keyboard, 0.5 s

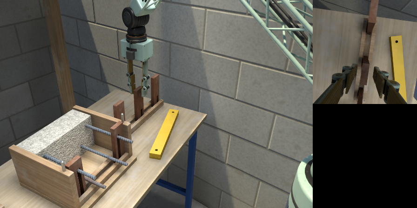R -87 640 1234, 0 100 0, 87 0 -50, 50. Camera 814, 0 50 86, 100 1 0

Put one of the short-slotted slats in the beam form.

> x50
